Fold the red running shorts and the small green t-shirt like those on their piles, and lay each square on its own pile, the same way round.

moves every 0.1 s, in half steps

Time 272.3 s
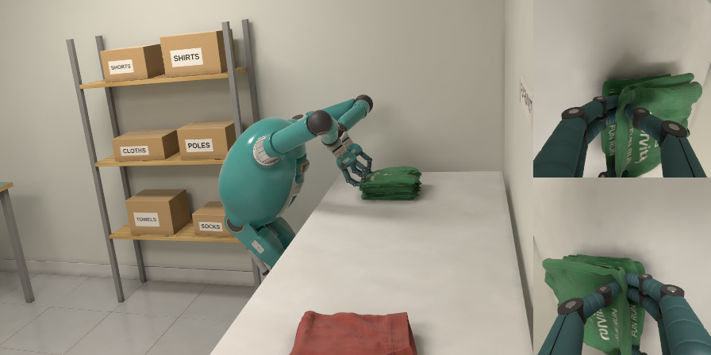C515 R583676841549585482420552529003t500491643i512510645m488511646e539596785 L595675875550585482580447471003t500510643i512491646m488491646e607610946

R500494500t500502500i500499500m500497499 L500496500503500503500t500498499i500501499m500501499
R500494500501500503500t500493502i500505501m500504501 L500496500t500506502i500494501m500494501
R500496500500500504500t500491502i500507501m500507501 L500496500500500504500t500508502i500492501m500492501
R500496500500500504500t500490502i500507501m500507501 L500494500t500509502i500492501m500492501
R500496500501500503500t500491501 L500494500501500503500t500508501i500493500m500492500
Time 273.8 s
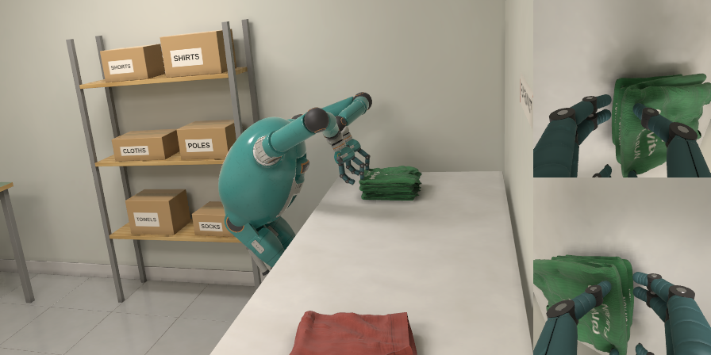C515 R577673843537592486414540531029t500476645i512523647m488523647e536593784 L589671877537592486586460469030t500524646i512477647m488477647e606607948

R483494506503500510500 L482494508503500510500
R483492506503500508500 L483492506503500510500
R483490504503500508500 L485488505503500508500
R484488502505500510500i500501500m500501500 L487486506505500508500t500501500i500499500
R487482499503500510500e484486496 L489482506505500510500
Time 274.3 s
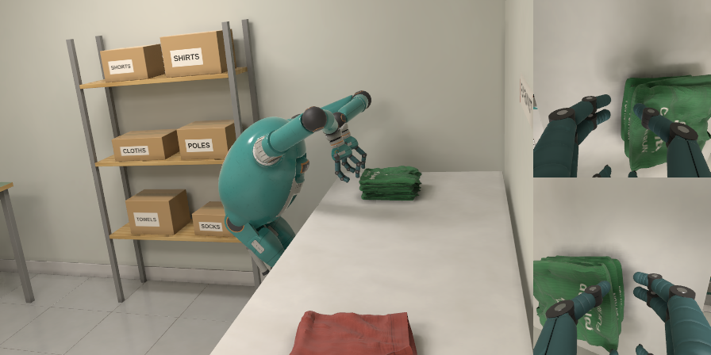C515 R572670845529595490411531532031t500475646i512523647m488523647e534592783 L585669879529595490589469467031t500525646i512477647m488476647e605605949

R489476500503500510500t500499500i500501500 L491478507503500510500t500501500i500499500m500499500
R489472500503500510500 L493472508503500510500i500499500
R489468500503500510500 L493470508503500510500
R490466498503500510500 L493466506503500508500
R492466499503500510500 L493466506503500508500
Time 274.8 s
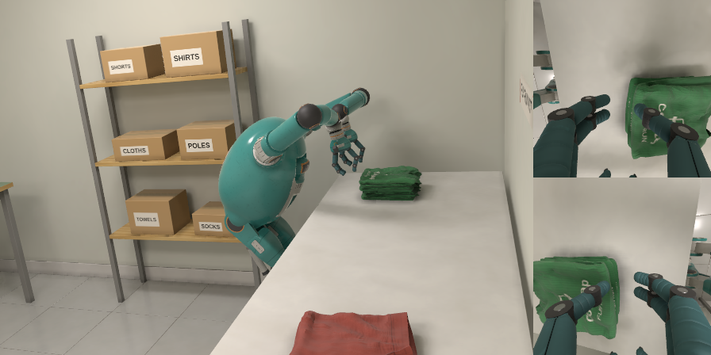C515 R570662845521597492408523533032t500475646i512524647m488524647e530588782 L583661881522597492591477467033t500525646i512476647m488476647e604602952

R494478500 L497478503
R497492501501500503500 L499492502501500503500
R500500500
hold
hold
hold
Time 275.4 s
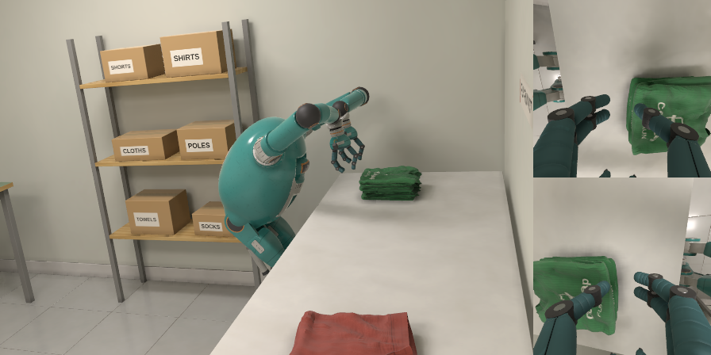C515 R569660845519598493408521533032t500475646i512524647m488524647e529588782 L582659881520598493592479467033t500525646i512475647m488476647e604601953

R514498497502500501500t500497500i500504500m500504500 L513500494499500502500t500504500i500497500m500497500
R529496496504500501500 L526498489499500504500i500496500m500496500
R536496497506498502500t500494500i500506500m500506500 L531496486498500506500t500506500i500494500m500494500
R534498496505498504500t500497500i500503500m500503500 L531496486498500506500t500503500i500497500m500497500
R532498495505500504500t500494500i500505500m500506500e506504502 L531498486498500506500t500505500i500495500m500495500
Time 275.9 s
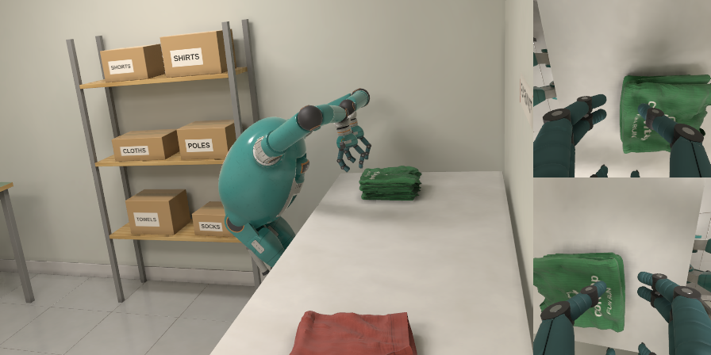C515 R576659844517599497407517533043t500469646i512530647m488529647e530590781 L589658878515598491593483467043t500531646i512470647m488471647e604603954

R532498495506500502500t500497500i500503500m500503500e506502502 L529498486498500506500e499504504
R533498498506498502500t500494500i500506500m500506500 L529498486498500506500t500506500i500494500m500494500
R531498497506498502500t500497500i500503500m500503500 L528498487498502506500t500503500i500497500m500497500
R531500497506500502500t500493500i500507500m500507500 L528502487498502506500t500506500i500494500m500494500
R531500497505500504500t500497500i500503500m500503500 L528500487498500506500t500503500i500496500m500496500
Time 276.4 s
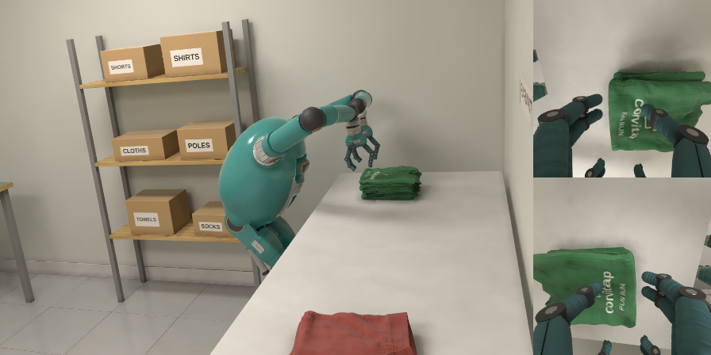C515 R585659843514599502407513534057t500462646i512536647m488536647e532591782 L597658874510599489593487466056t500537646i512464647m488464647e605605954

R531500497505500504500t500493500i500507500m500507500 L527498487498500506500t500507500i500493500m500493500
R529500496506500502500t500497500i500504500m500504500 L526500489498500506500t500503500i500497500m500496500
R529500496506500502500t500494500i500507500m500507500 L528502489499500504500t500506500i500494500m500493500
R531500497506500502500t500497500i500504500m500504500 L528502487499500504500i500496500m500496500
R533502498504500501500t500493500i500506500m500506500 L529502486498500506500t500507500i500493500m500494500
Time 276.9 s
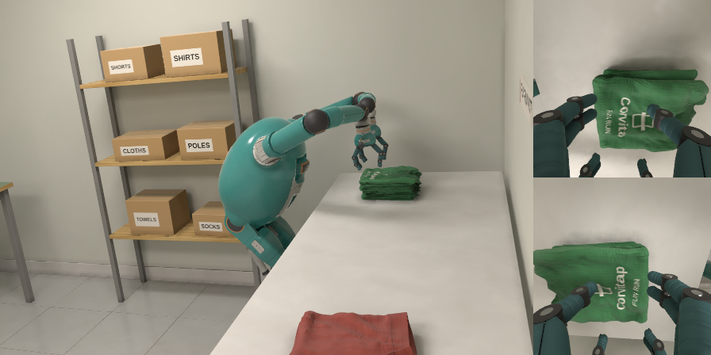C515 R593659842511599507406508534070t500456646i512543647m488543647e536594783 L604658871505599488594492467070t500544646i512457647m488457647e606608952

R533506498504498501500t500496500i500504500 L529504486498500506500t500504500i500496500m500497500
R535506499505498504500t500494500i500506500m500506500 L531506486497500503500t500506500i500494500m500494500
R534506496505500504500 L531506486497500503500
R531508497506500502500t500494500i500506500m500506500 L529506486498500506500t500506500i500494500m500493500
R531508497504500501500t500496500 L527508487498500506500t500503500i500496500m500496500
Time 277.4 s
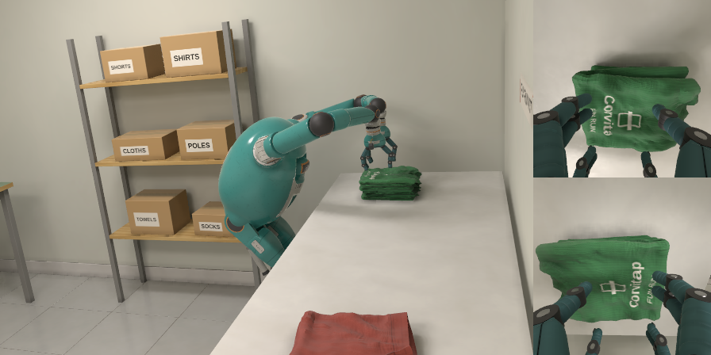C515 R602661841509599511406504534085t500448646i512550647m488550647e541598785 L612659867499599486594496466085t500552646i512450647m488449647e607611950

R529508496504500501500t500494500i500506500m500506500 L524510488499500504500t500506500i500494500m500494500
R527508498506500502500t500497500i500503500m500503500 L523510490499500504500t500503500i500497500m500497500
R522510498506500502500t500494499i500506499m500506499 L521510491499500504500t500506500i500494500m500494500
R518510498504500501500t500497499i500503499m500503499 L516510493498500506500t500503500i500497500m500497500
R511510500504500501500t500495500i500505500m500505499e507504505 L510510495t500505500i500494500m500495500
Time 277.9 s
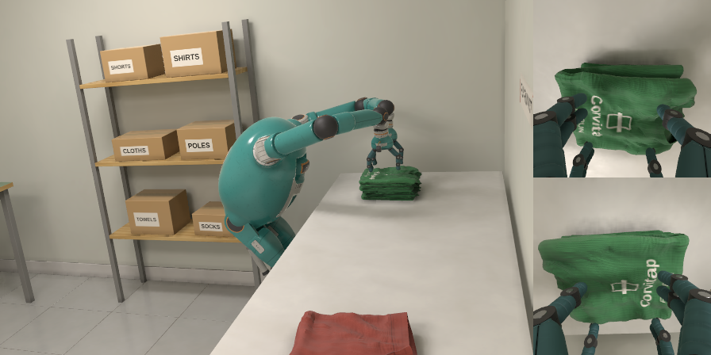C515 R608663841507599515406501534097t500442645i512557646m488557647e545601787 L617662865495599484594500466098t500558646i512444647m488443647e607614947

R507510498t500498500i500502500m500502500e503500503 L508510497497500501500i500497500
R505514498502500501500t500496500i500504500m500504500 L505514498t500504500i500496500m500496500
R504516500t500498500i500502500 L504516500499500502500i500497499
R503518499t500497500i500503500m500503500 L503518499t500503499m500497499
R503520499 L501518498
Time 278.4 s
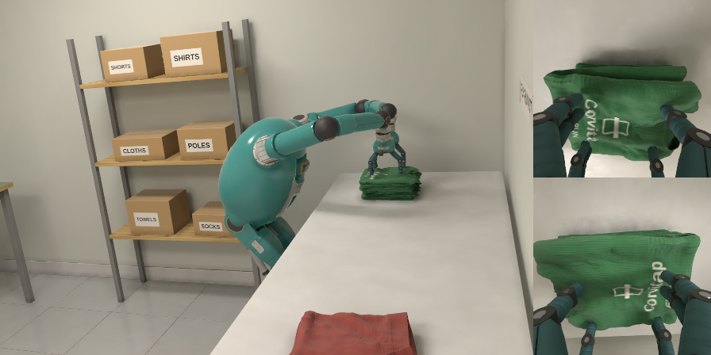C515 R610667840506598517406500534106t500438645i512561647m488561647e545603787 L618666864494598484594500466107t500563646i512439646m488439647e608616947

R500518500 L500518500i500499500
R500516500i500501500 L500518500
R500516500 L500518500
R500518500 L500516500
R500516500 L500516500
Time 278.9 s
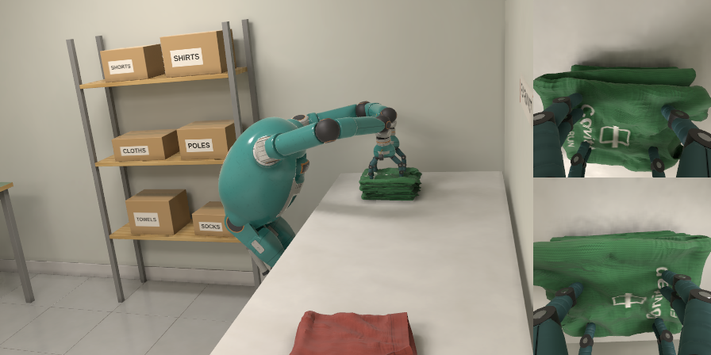C515 R610672840506598517406500534108t500437645i512562647m488562647e546605787 L618671864494598484594500466109t500563645i512438647m488438646e608618947

R500514500 L500514500
R500510500 L500510500
hold
hold
hold
L500500500
Lt500500501
hold
hold
Lt500499500
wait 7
R500504500 L500504500
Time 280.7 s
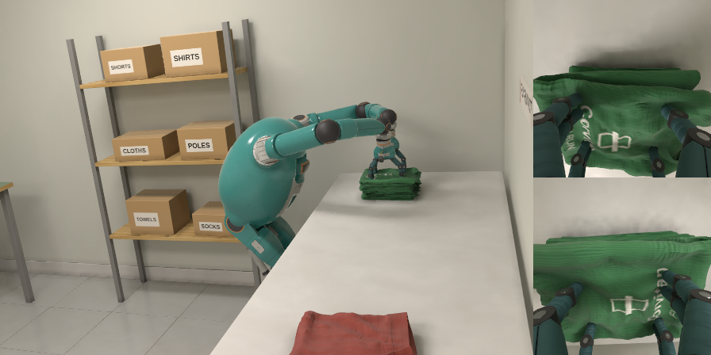C515 R610673840506598517406500534108t500437645i512562647m488562647e546606787 L618672864494598484594500466108t500563646i512438647m488438646e608619947

R500508500i500501500 L500508500
R500510500 L500510500
R500508500 L500510500t500501500
R500506500
hold
Rt500500501
hold
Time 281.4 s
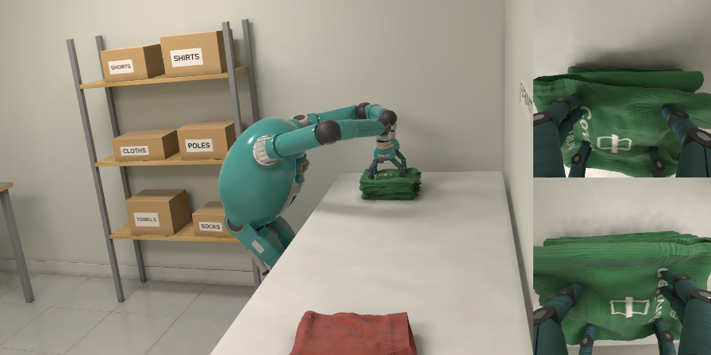C515 R610675841506598517406500534108t500437646i512562647m488562647e547606787 L618673864494598484594500466109t500564646i512438646m488438646e609620947

hold
Lt500499500
R500502500 L500504500i500501501
R500492500 L500492500
R500478500 L500480500
R500466500 L500468500
R500458500t500497500i500502500m500503500 L500460500t500502500i500497500m500498501e496472500
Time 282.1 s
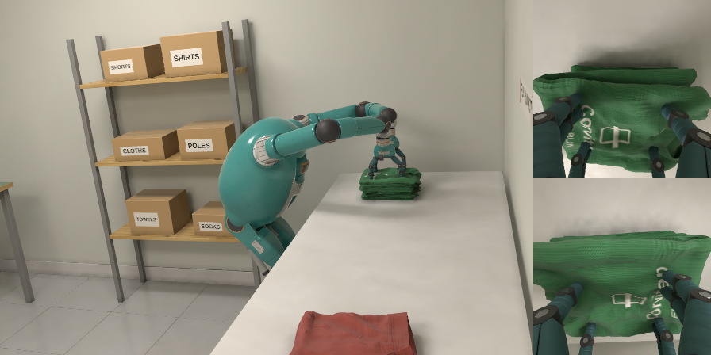C515 R610670840506598517406500534108t500437646i512563647m488562647e546605787 L618670864494598484594500466108t500563645i512438647m488438646e608618947

R496456500498500499500 L497456503501500496500t500503500
R490456498496500500500t500496500i500504500m500505500 L493454506504500495500t500504500i500496499m500496500
R478454496494500500500t500496500i500504500m500505500 L485452516506500496500t500505500i500495499m500496500
R466452493492502499500 L479452526506500496500
R458456492492500499500t500495500i500505500m500505500 L472456534505500493500t500505500i500494500m500495500
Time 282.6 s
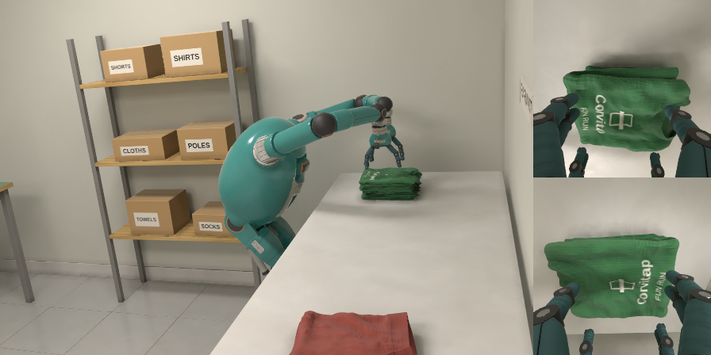C515 R605658840507599512406502534120t500431646i512568647m488568647e542598787 L615657867497599487594498466120t500569645i512433646m488432647e607610948

R454460493492500499500t500497500i500503500m500502500 L469460535505500493500t500502500i500497500m500498500
R452466492492500499500t500497500i500503500m500503500 L468466537506500496500t500503500i500497500m500497500
R450468491492500499500i500502500e466474487 L467468536506500496500t500502500i500498500m500498500
R450472491494500500500e464472488 L464472537504500495500
R447474492494500500500t500499500m500501500e465478486 L463472539504500495500t500501500m500499500
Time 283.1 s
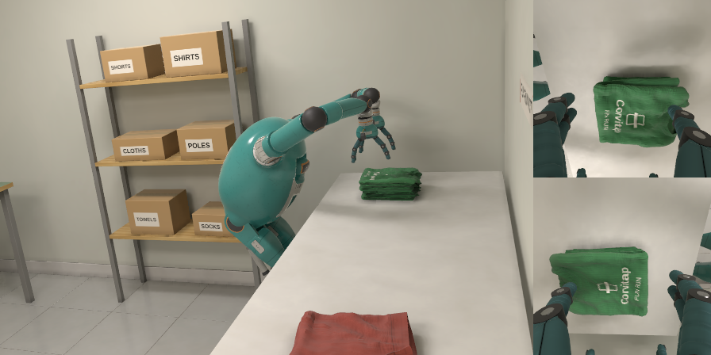C515 R592649837508600505406506534126t500427646i512573646m488572647e533591783 L607648878503600491594494466126t500573645i512427646m488428646e604604956

R447476492494500500500 L463476539506500496500
R447480492494502500500t500499500i500501500m500501500 L461480539503500497500t500501500i500499500m500499500
R447482492494502500500 L464484537503500497500
R448486495494500498500 L464486537503498497500
R451490494496500499500 L465490534503500497500
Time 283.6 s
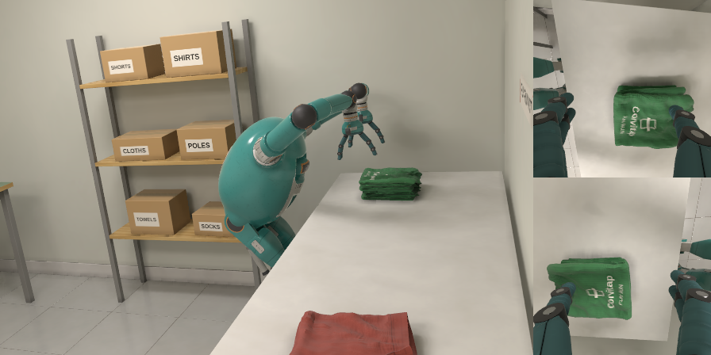C515 R578643836510600499406509534126t500426646i512574646m488574646e524587779 L597643888507600494594491467126t500575645i512426646m488426646e602599964

R455494493496500500500t500499500 L468492533503500497500
R461496496 L471496530503500497500
R467498498497500501500 L477498525
R479500498 L486500514503500499500
hold
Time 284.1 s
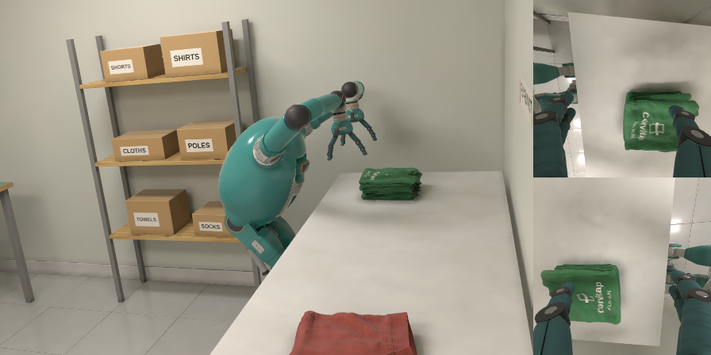C515 R568642835510599497406510534126t500425646i512574646m488574646e518587776 L590641895510599496594489466126t500575645i512426646m488426646e600598969

R501500498500500500500
hold
R500500500
hold
hold
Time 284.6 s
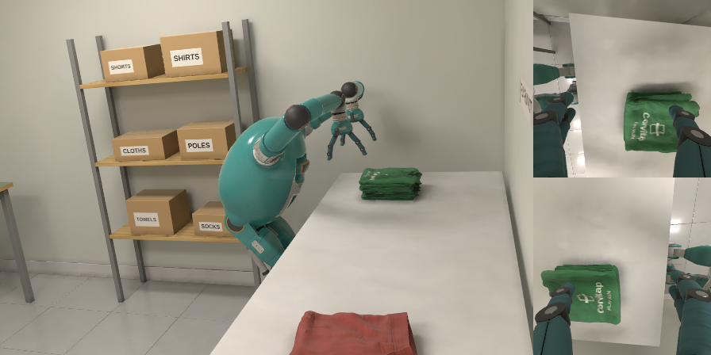C515 R568642834510599497406510534126t500425646i512574646m488574646e518587776 L590641895510599497594489466126t500575645i512426646m488426646e600597969

hold
hold
hold
hold
hold
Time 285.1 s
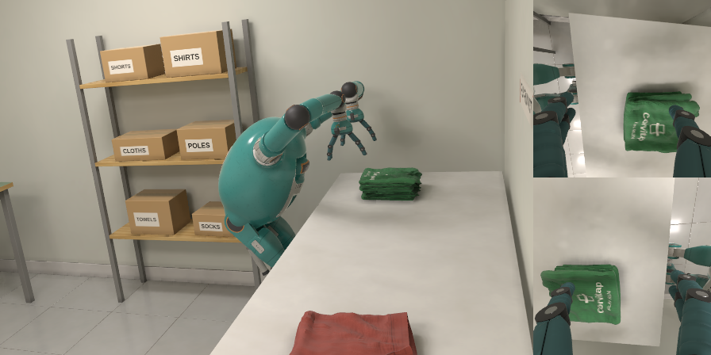C515 R568642834510599497406510534126t500425646i512574646m488574646e518587776 L590641895510599497594489466126t500575645i512426646m488426646e600598969

done
